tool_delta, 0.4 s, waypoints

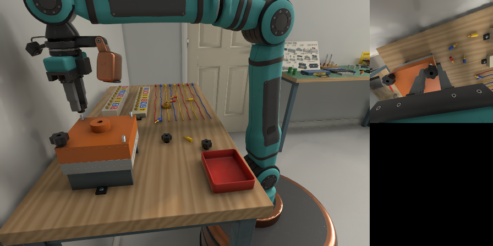R -274 184 482, 0 100 0, -3 0 100, 30. Camera 349, 0 45 89, 100 1 0

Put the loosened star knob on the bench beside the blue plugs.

R477522496500501567470
